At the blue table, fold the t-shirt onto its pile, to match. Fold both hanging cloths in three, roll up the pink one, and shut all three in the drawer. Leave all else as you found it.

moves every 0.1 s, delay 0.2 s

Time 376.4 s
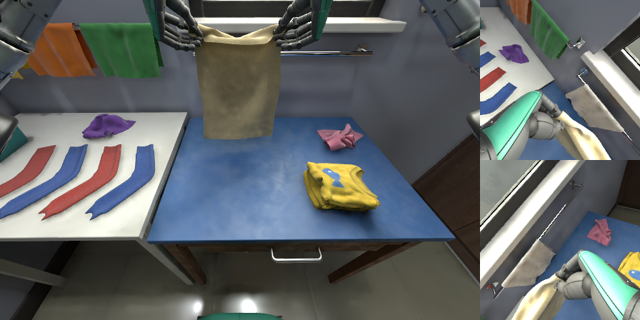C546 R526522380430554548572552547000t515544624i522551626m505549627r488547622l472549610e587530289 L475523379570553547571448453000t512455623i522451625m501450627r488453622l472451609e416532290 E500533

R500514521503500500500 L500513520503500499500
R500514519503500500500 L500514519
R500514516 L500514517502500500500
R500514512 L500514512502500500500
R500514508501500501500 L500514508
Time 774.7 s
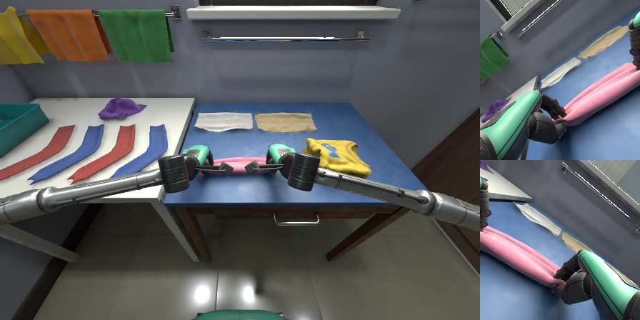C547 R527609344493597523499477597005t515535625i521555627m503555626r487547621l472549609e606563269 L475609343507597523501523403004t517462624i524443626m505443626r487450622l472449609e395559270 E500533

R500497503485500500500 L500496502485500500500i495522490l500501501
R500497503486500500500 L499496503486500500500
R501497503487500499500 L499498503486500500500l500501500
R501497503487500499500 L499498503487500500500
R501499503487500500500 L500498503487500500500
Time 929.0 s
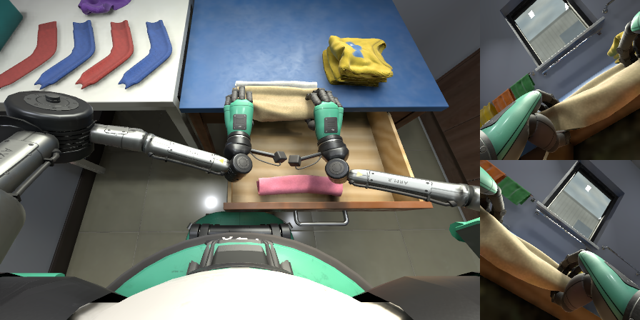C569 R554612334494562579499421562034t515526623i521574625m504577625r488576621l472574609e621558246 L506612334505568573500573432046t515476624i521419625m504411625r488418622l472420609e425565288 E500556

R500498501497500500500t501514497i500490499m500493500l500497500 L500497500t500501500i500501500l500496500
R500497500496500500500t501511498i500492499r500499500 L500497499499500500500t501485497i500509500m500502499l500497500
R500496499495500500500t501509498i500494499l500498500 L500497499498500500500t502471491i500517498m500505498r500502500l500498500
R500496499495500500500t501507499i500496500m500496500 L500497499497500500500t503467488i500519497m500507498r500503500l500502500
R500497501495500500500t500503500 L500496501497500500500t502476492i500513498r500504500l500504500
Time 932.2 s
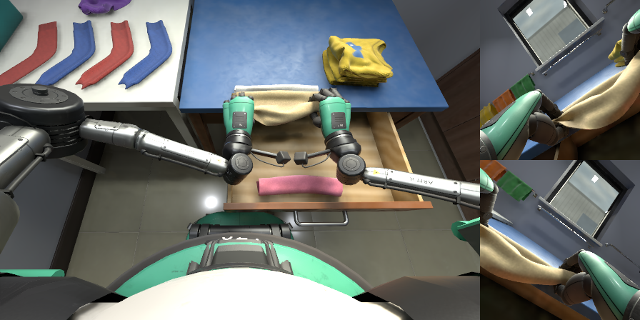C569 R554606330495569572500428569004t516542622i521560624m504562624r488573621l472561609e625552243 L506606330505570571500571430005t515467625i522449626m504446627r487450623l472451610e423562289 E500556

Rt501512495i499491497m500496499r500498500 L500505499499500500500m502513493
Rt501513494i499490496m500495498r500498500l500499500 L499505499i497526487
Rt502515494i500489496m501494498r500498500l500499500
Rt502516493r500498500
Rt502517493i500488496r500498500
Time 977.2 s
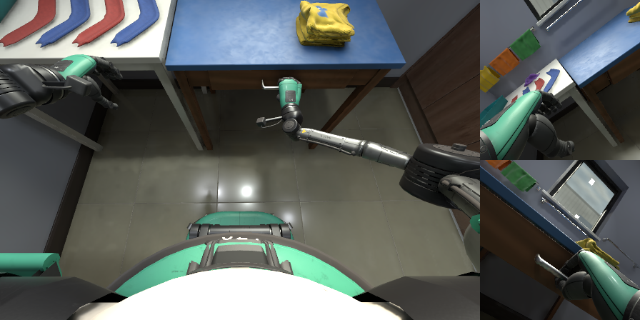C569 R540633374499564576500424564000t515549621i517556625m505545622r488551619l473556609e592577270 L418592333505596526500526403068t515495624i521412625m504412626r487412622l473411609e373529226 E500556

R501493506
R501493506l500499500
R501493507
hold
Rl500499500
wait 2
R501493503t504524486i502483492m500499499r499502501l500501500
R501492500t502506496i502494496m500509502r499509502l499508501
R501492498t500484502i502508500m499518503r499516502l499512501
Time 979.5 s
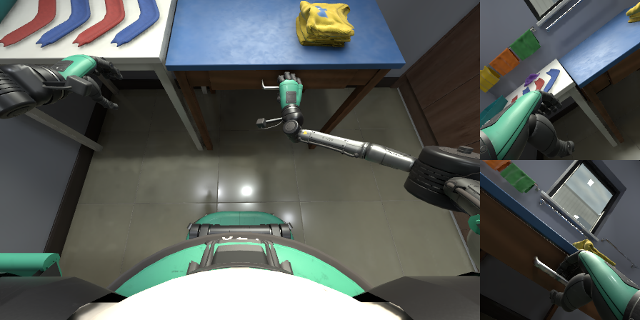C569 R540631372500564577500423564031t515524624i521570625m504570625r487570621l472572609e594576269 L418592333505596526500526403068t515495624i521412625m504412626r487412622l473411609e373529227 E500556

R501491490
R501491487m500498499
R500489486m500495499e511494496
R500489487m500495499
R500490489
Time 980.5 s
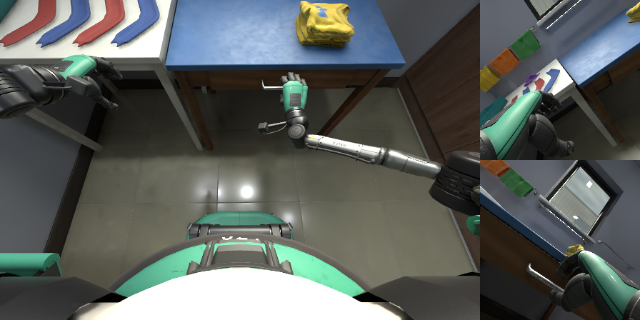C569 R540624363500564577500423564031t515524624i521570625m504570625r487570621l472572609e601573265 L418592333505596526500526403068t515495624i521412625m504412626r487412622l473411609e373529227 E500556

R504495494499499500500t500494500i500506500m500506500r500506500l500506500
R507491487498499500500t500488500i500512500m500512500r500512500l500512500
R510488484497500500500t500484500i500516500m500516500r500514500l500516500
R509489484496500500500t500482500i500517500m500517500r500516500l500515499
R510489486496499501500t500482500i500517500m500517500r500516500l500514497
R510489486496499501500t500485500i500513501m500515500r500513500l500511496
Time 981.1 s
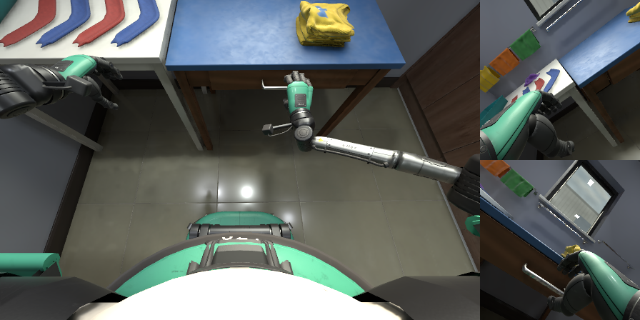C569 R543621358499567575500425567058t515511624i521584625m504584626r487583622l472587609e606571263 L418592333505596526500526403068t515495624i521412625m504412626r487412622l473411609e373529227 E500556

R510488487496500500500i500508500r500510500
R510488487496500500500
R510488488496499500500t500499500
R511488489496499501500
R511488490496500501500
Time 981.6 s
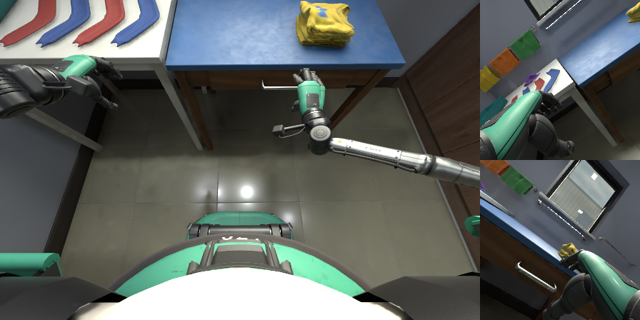C569 R548615351498572570500430572092t515493624i521597627m504601626r487601622l472600604e614564257 L418592333505596526500526403068t515495624i521412625m504412626r487412622l473411609e373529227 E500556

R511488490496500500500
R511488490496499500500
R512488490496499501500
R512488490496499501500
R512487491496500500500
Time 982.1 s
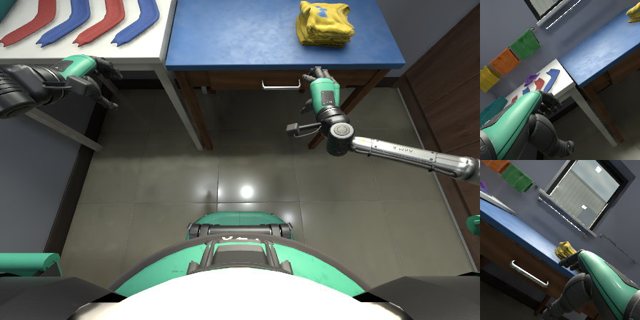C569 R554610345497577564499436577092t515492624i521596627m504601626r487601622l472601604e620557252 L418592333505596526500526403068t515495624i521412625m504412626r487412622l473411609e373529227 E500556

R512487491496500500500
R512488492496500500500
R513488492496499501500
R513488492495499501500
R513487493495500501500
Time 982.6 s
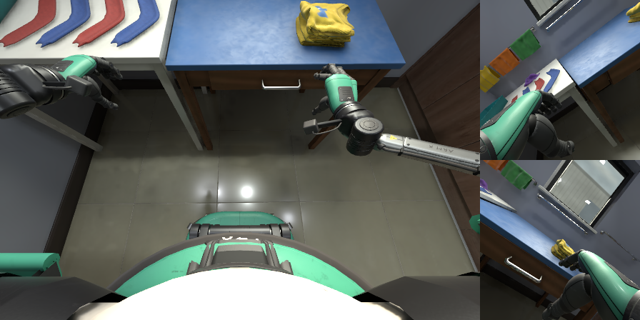C569 R560604341496581559500441581092t515492624i521596627m504601626r487601622l472601604e625548246 L418592333505596526500526403068t515495624i521412625m504412626r487412622l473411609e373529227 E500556

R513487494496500500500
R514487494496499500500
R513488494495499500500
R508492496
R503497499
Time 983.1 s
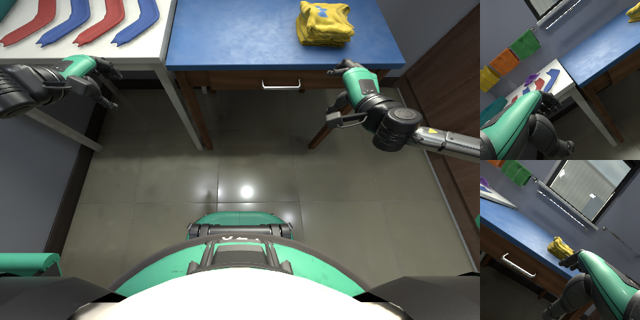C569 R567598337495585552499448585092t515492624i521596627m504601626r487601622l472601604e629539239 L418592333505596526500526403068t515495624i521412625m504412626r487412622l473411609e373529227 E500556

hold
hold
hold
hold
hold
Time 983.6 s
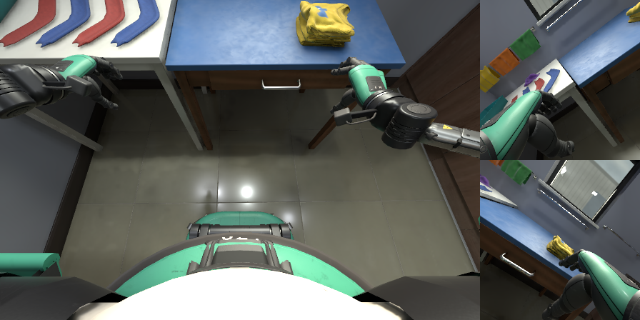C569 R568597336495586550499450586092t515492624i521596627m504601626r487601622l472601604e629536237 L418592333505596526500526403068t515495624i521412625m504412626r487412622l473411609e373529227 E500556

hold
hold
hold
hold
hold
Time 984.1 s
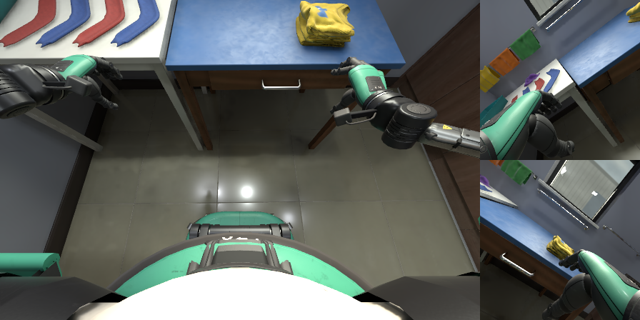C569 R568597336495586550499450586092t515492624i521596627m504601626r487601622l472601604e629536237 L418592333505596526500526403068t515495624i521412625m504412626r487412622l473411609e373529227 E500556

done
